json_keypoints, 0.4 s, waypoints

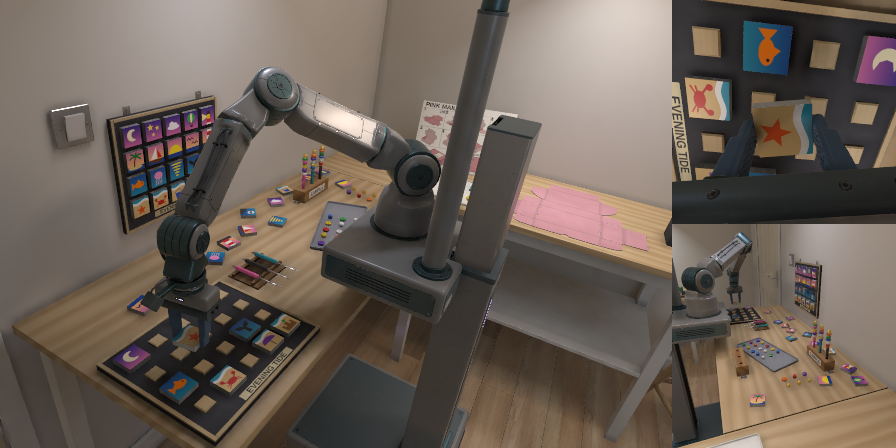R 270 536 892, 1 0 -100, 98 20 1, 49. Base. Camera -259 1006 1536, 40 -78 -48, -86 -50 9
{"arm": {"points": [269.6, 536.2, 1011.8, 236.4, 529.3, 891.6, 304.3, 543.5, 892.1]}, "base": [0.0, 0.0, 0.000]}

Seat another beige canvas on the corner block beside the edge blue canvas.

{"arm": {"points": [177.8, 598.5, 1001.0, 146.5, 598.0, 880.9, 209.9, 599.2, 881.2]}}
